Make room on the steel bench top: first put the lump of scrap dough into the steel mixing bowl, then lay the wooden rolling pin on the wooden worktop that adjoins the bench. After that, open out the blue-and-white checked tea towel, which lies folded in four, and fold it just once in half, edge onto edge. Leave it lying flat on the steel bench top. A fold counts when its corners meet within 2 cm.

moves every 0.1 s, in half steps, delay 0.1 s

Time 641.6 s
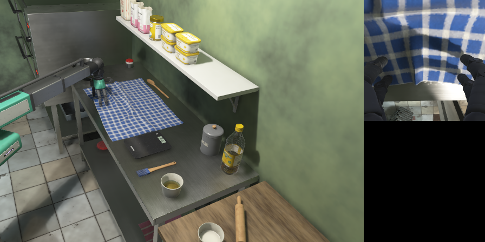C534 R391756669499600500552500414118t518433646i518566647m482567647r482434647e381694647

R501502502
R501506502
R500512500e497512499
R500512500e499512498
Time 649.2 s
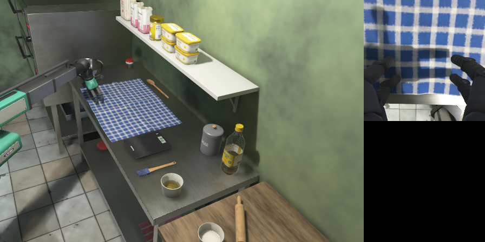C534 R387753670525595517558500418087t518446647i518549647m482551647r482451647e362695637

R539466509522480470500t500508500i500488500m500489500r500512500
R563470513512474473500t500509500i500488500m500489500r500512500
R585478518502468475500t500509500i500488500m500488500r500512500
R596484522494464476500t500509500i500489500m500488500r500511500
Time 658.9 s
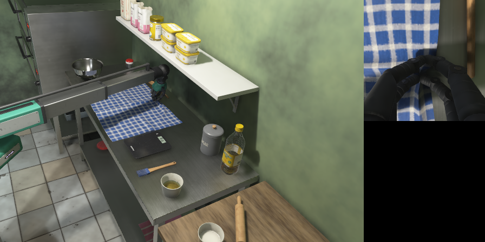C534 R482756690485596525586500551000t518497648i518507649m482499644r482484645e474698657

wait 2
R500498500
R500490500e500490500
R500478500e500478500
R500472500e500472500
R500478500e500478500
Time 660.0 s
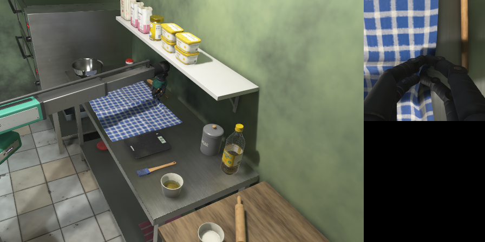C534 R482751690485596525586500551000t518497648i518507649m482499644r482484645e474692657

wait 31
R491500495504502489500
R482500490508502479500
R474494486513504470500
R473490484517506464500
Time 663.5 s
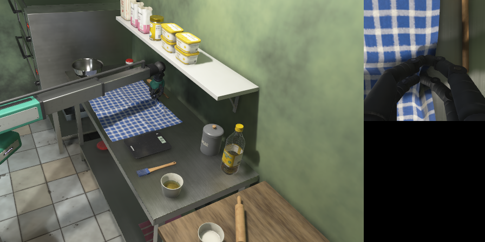C534 R480751689495595529586489550000t518497648i518507649m482499644r482484645e467692654

R468482482517506459500
R466476483517506459500
R468470484518508461500
R470462483518508461500
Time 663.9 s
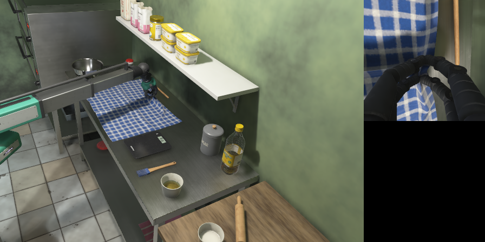C534 R473747685525588541580458542000t518497648i518507649m482499644r482484645e445692643

R468456484518506461500
R468450484518506461500
R468444482518506461500
R461438478520504462500
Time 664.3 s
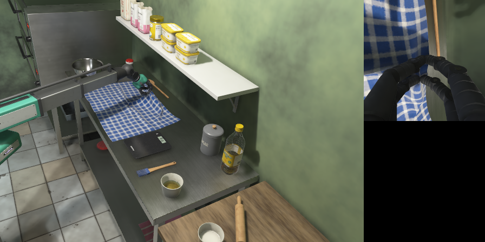C534 R467736682551570550565431531000t518497648i518507649m482499644r482484645e423692633

R455436472522504466500
R449438470522502470500
R447438469523500472500
R448438467522500475500
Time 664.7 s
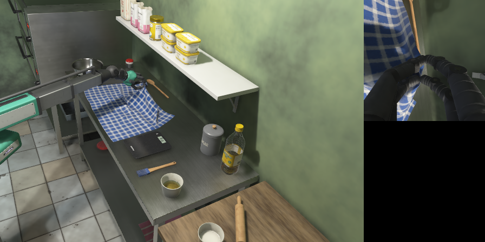C534 R457721676566547558546413517000t518497648i518507649m482499644r482484645e404692621

R446442468520500476500
R443446467519500478500
R439460462515500484500
R433476458508500490500
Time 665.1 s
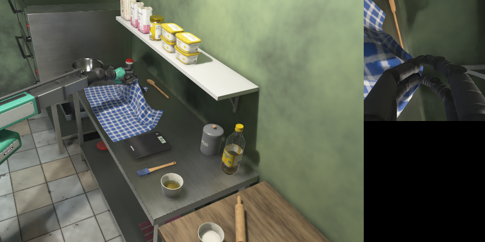C534 R445709668572526564531405504000t518497648i518507649m482499644r482484645e388692610

R431498459499500498500
R433518460494500507500
R440540464488500517500
R446554468481500522500
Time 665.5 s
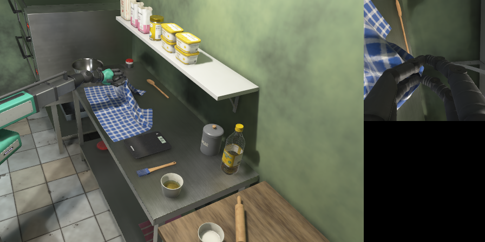C534 R430710659572528563533406505000t518497648i518507649m482499644r482484645e374692600

R449560470478500523500
R450560472478500525500
R456552476481500522500
R467542480484500518500
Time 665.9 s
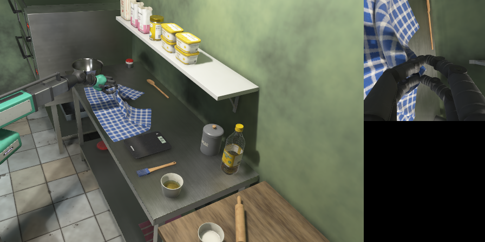C534 R418723652565550557548415519000t518497648i518507649m482499644r482484645e366692596

R482524489
R494508496497500503500
hold
hold
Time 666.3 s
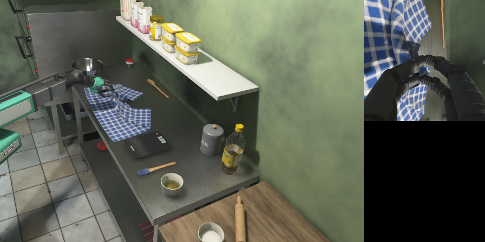C534 R414727650562557554554419524000t518497648i518507649m482499644r482484645e364692595

hold
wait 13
R493518494493500508500
R484538490486500517500
R477548488480500524500
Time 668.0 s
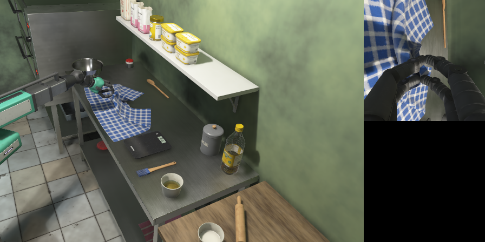C534 R414729650561559553556421526000t518497648i518507649m482499644r482484645e364692595

R474554486475500527500
R476554487474500529500
R480550489475500531500
R486546493473500532500
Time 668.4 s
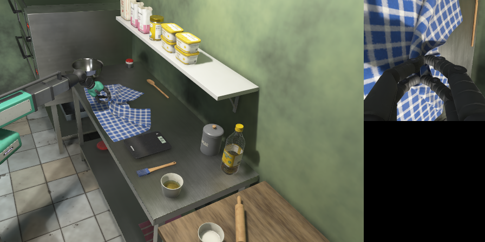C534 R408741646547578541570439538000t518497648i518507649m482499645r482485645e367692599

R492540497472500530500
R496534500474500529500
R497528499475500531500
R498522501473500532500
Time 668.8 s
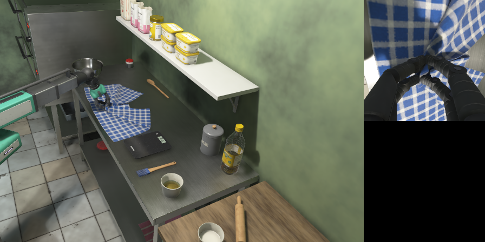C534 R405750645527593523581465547000t518497648i518507649m482499644r482484645e376692609

R498516501474500529500
R498510501477500526500
R499504498481500522500
R500502500490500511500
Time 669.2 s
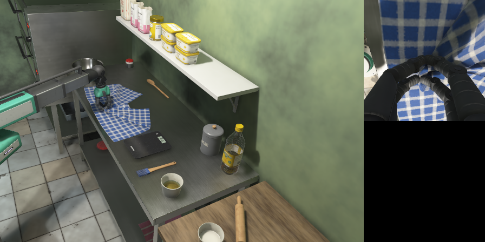C534 R404754644505600505585493552000t518497648i518507649m482499644r482484645e388692620

hold
hold
hold
hold
R500502500
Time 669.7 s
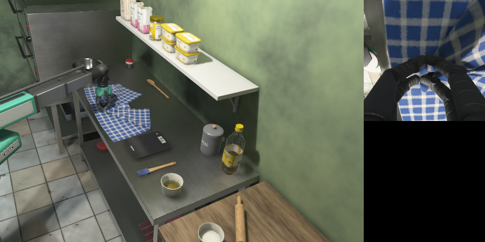C534 R404754644500600500586500552000t518497648i518507649m482499644r482484645e391692623

R500508500e500508500
R500512500e501512502
R500508500e501508502
hold
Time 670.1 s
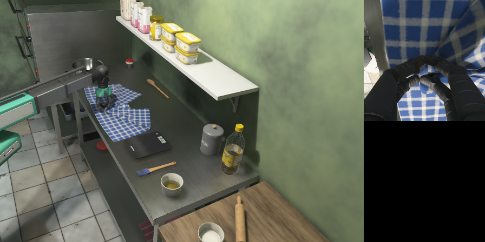C534 R404756644500600500586500552000t518497648i518507649m482499644r482484645e391694623

R500500500
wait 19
Rt500514492i500477487m500489493r500515494
Rt500502496i500491493m500501498r500507497
Rt500488499i500508498m500515502r500499501
Rt500485500i500514499m500519503r500495502
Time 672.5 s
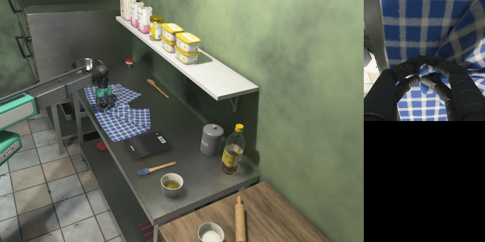C534 R404756644500600500586500552000t518494647i518506647m482502644r482486645e390694623

Rm500518502r500493502
Rt500494500m500510501r500496501
Rm500504500
hold
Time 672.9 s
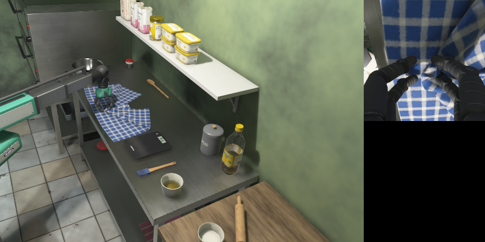C534 R404756644500600500586500552023t518481647i518519647m482520646r482480647e390694623

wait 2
R482500490
R467500480
R457500473
R457502473
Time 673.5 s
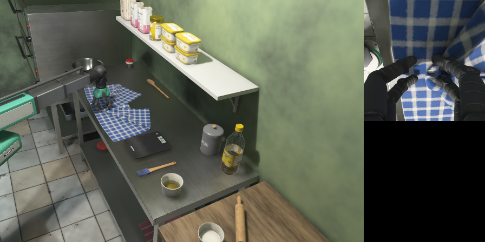C534 R400756642500600500586500552024t518480647i518520647m482520646r482480647e387694620

R457500473507500492500
R460498474515500484500
R466492478521500478500
R474488486524500471500
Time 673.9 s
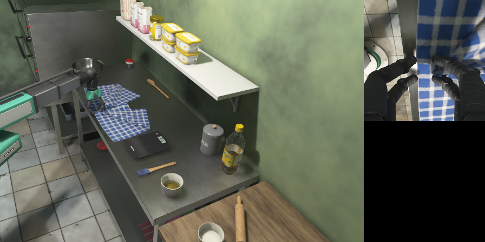C534 R391756636506600506585492551024t518480647i518520647m482520646r482480647e375694611

R478482486526500471500
R481478487523500474500
R490486492513500485500
R497496499504500494500
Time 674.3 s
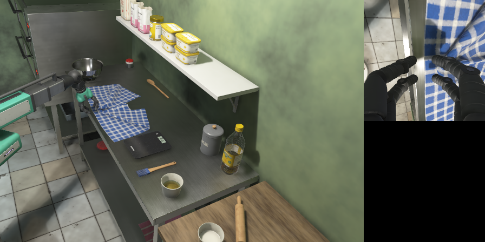C534 R386752633527593524581465547024t518480647i518520647m482520646r482480647e359694596

hold
hold
R504494505511504500500t500496500i500504500m500504500r500496500
R510486508523510496500t500493500i500507500m500507500r500493500
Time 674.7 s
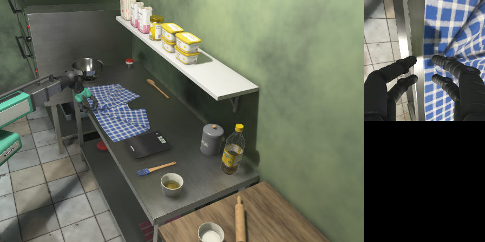C534 R386751633529592525580462547024t518480647i518520647m482520646r482480647e357694595

R516476510531514495500m500506500
R521468517538518496500
R529466524539522500500
R535468533539526504500t500499500
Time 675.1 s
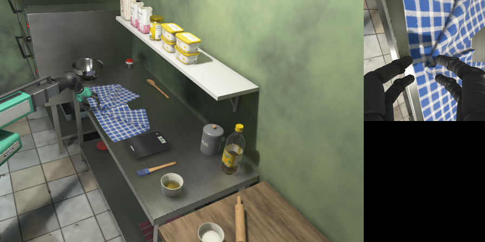C534 R390746637535584542583451528037t518474647i518526647m482527647r482474647e357694589

R541476543534530513500
R545484550529532520500
R548488553525532522500
R548488553525532522500
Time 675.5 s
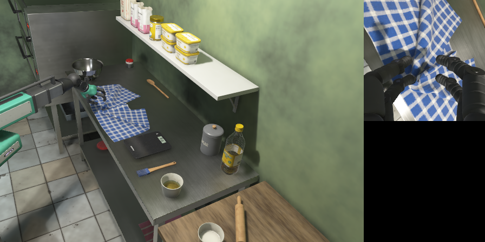C534 R399740646539574554590456496038t518473647i518527647m482527647r482473647e362695591

R548488553524534524500
R549490555524534524500
R549492555524532524500
R549494555525532526500
